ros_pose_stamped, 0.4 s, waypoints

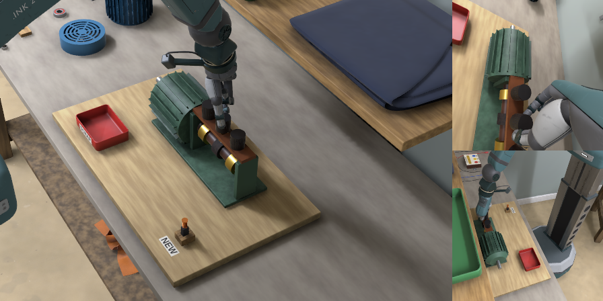R 655 4 1022, -21 -35 -91, 80 48 -37, 14, tips 15 26 124, 15 67 125, 6 44 64. Camera -200 -739 1979, 56 48 -68, 67 -74 3
pose: {position: {x: 0.6552, y: 0.0040, z: 1.0221}, orientation: {x: -0.466, y: -0.860, z: 0.210, w: 0.008}}
gripper: {position: 0.0143}
thumb: {thumb_x: 0.0155, thumb_y: 0.0264, thumb_z: 0.1243}
index: {index_x: 0.0147, index_y: 0.0672, index_z: 0.1248}
middle: {middle_x: 0.0063, middle_y: 0.0440, middle_z: 0.0637}

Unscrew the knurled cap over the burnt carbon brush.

pose: {position: {x: 0.6548, y: 0.0048, z: 1.0222}, orientation: {x: -0.434, y: -0.874, z: 0.217, w: -0.012}}
gripper: {position: 0.0000}
thumb: {thumb_x: 0.0172, thumb_y: 0.0486, thumb_z: 0.1173}
index: {index_x: 0.0181, index_y: 0.0472, index_z: 0.1185}
middle: {middle_x: 0.0063, middle_y: 0.0445, middle_z: 0.0631}
